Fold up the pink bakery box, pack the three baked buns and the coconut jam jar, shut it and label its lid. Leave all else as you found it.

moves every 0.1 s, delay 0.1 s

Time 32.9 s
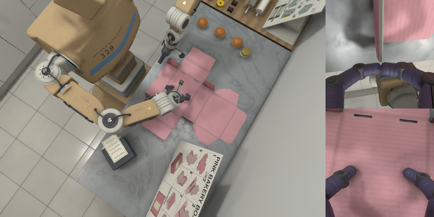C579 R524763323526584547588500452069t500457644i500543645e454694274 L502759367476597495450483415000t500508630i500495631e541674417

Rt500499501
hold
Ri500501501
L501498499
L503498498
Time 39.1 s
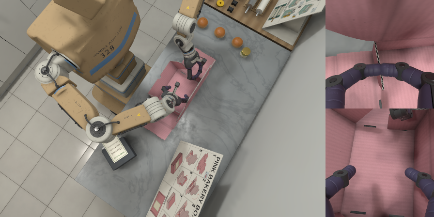C579 R518746317530580553587500451073t500456645i500545646e447688266 L546751338537581455438485423000t500507628i500497629e538669414

R466480455513499493500
R466495454512500494500
R468508457511501495500
R475523466509502496500
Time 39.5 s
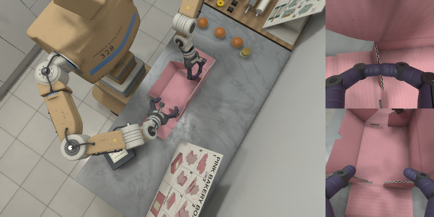C579 R505740299537566565587499451071t500456645i500544646e425691252 L546751338537581455439485423000t500507628i500497629e538669414

R483532478507503496500
R490534488505504497500
R495528495503504498500e492515499
R498517499
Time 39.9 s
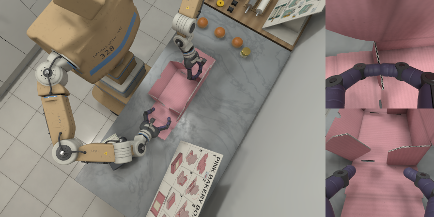C579 R499752290544558569585500447071t500456645i500544646e413701248 L546751338537581455439485423000t500507628i500497629e538669414

hold
hold
R500498502
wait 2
R501499502
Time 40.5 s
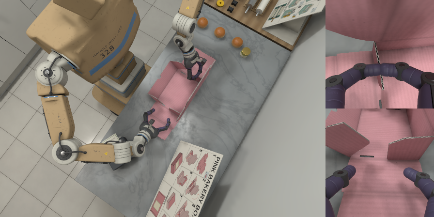C579 R499755290545557569584500446071t500456645i500544646e412702248 L546751338537581455439485423000t500507628i500497629e538669414

hold
R501498502
hold
hold
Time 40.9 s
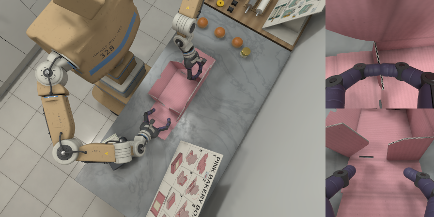C579 R499755290545557569584500446071t500456645i500544646e412702248 L546751338537581455439485423000t500507628i500497629e538669414

hold
Rt500498500i500502500
Rt500484500i500516500
Rt500463495i500537495
Rt500452485i500546488
Rt500461483i500543483
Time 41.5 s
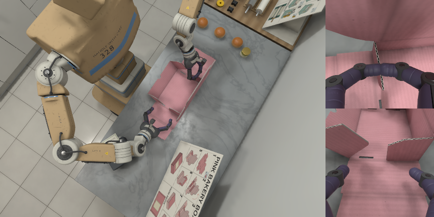C579 R499755290545557569584499446105t500438645i500560646e412702248 L546751338537581455439485423000t500507628i500497629e538669414

Rt500478487i500526486
Rt500490493 Lt500484489
Rt500495495 Lt500485489i500523481
Lt500486489
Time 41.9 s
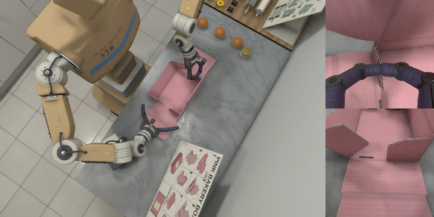C579 R499755290545557569584500446126t500399628i500601630e412702248 L546751338537581455439485423000t500507628i500497629e538669414

Rt500500499 Lt500485489
R500501503
R503504506501500500500
R506509511502500499500 Li500524481
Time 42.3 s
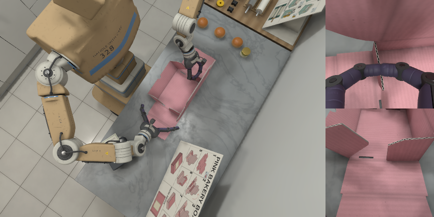C579 R500756290545557569584500446126t500398626i500602629e412702248 L546751338537581455439485423000t500507628i500497628e538669414

R509515515503500498500 Lt500484489
R511518518
R512515520502500499500
R513510521 Li500525481
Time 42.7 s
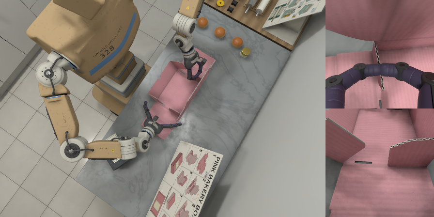C579 R504762297545554571584500446126t500398626i500602629e416707250 L546751338537581455439485422000t500507628i500497628e538669414

R512505520
R510503518500501499500
R508501514
R505500509
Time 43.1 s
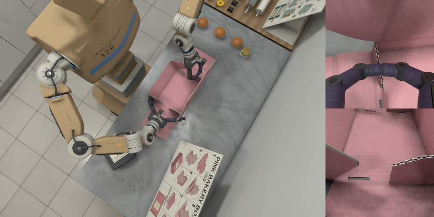C579 R509765304546553571584500446126t500398626i500602629e421711253 L546751338537581455439485423000t500507628i500497628e538669414

hold
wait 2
Ri500488507
R501498500i500487508
R501497499t500503503i500498502
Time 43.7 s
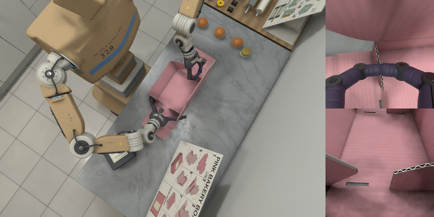C579 R510765305546553571584500446126t500398626i500600630e422712254 L546751338537581455439485423000t500507628i500497628e538669414

R501497499t500511508i500495505
R501497498t500518512i500483511
R502497498t500518511i500477513
R502497498t500517509i500476511
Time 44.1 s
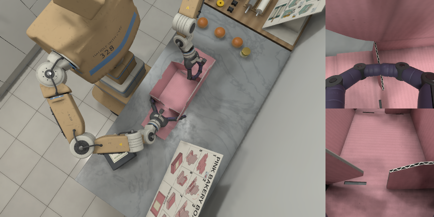C579 R510765304546553571584500446126t500404631i500594635e422712254 L546751338537581455439485423000t500507628i500497628e538669414

R502497499t500521511i500469511
R501498500t500521511
R500498500t500520510i500474508
Ri500476507
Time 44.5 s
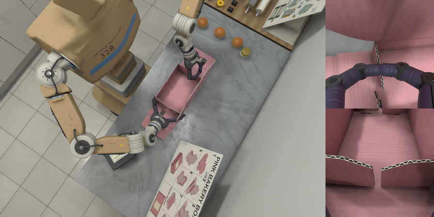C579 R511764303546553572584501446126t500414637i500582640e423711254 L546751338537581455439485423000t500507628i500497628e538669414

hold
hold
L499505502t500487491i500521484
L499502502t500501499i500503495
L499498502t500518503i500480502
